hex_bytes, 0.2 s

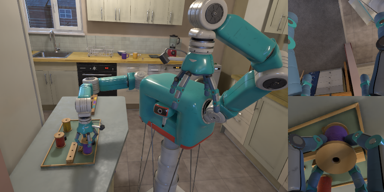R -261 606 770, 0 100 -1, -84 0 -54, 38, tips 0 -26 122, 26 0 122, 0 26 121, -26 0 122. L 144 199 463, 0 100 0, -64 0 77, 126, tips 0 73 123, 73 0 123, 0 -73 123, -73 0 123. Base. Camera 703, 2 39 92, 100 -5 0

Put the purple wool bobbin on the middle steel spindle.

66F78B6A98008007CAD02800800800800800800800800800800800800800800800800800800000800800800800800800800800800800800800800800800
